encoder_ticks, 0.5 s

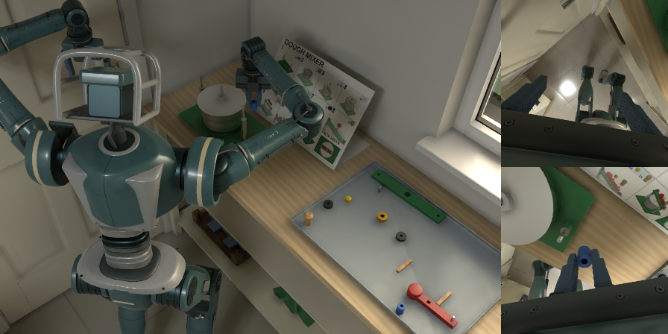R joints 96 49 -83 92 -86 102 39, 493 -260 1024, 0 -1 -100, 10 -100 1, 21. L joints 151 48 -119 109 132 -97 53, 357 218 1177, 0 0 -100, 0 -100 0, 110. Torso joints 371. Base. Camera -896 -504 2203, 68 13 -73, 18 -98 -1
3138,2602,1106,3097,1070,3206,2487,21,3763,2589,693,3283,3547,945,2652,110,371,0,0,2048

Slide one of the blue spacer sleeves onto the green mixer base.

3136,2518,1106,3036,1062,3200,2509,0,3763,2590,693,3283,3547,945,2652,110,371,0,0,2048
